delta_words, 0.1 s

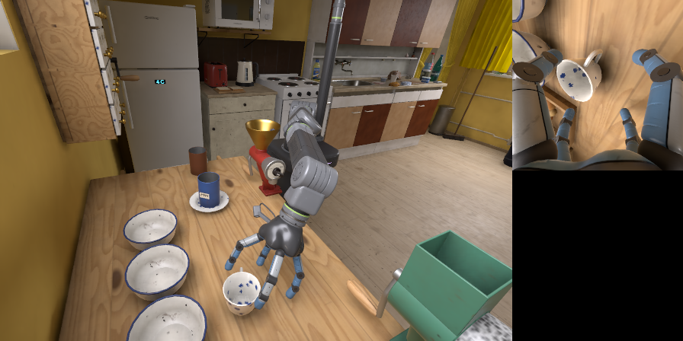R 34 474 358, -39 87 -30, 92 35 -17, 131, tips 0 -74 147, 74 0 147, 0 73 147, -74 0 147. Camera 532, 2 49 87, 100 -5 0

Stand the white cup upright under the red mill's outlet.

R left 6 down 15 near 1 tipaway 0 open 1t500500500i500500501m500500500r500500500
